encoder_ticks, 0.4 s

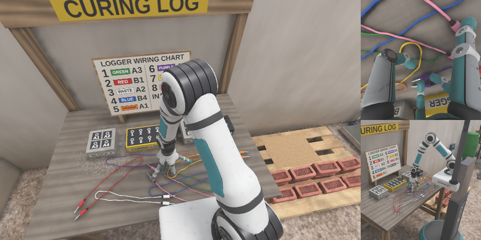R joints -23 41 123 0 15 7, 436 159 28, 0 0 -100, 96 27 0, 42, tips 0 -29 132, 106 -34 135, 17 24 133, -17 23 132, -109 -36 132. Torso joints 804. Base. Camera 19 175 896, 63 -12 -76, -18 -98 0
1787,2519,3451,2045,2223,2133,42,0,-29,132,106,-34,135,17,24,133,-17,23,132,-109,-36,132,804,0,0,2048

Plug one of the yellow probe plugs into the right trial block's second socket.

1788,2448,3473,2046,2271,2131,42,0,-29,133,110,-36,131,17,24,133,-17,24,133,-113,-36,129,804,0,0,2048
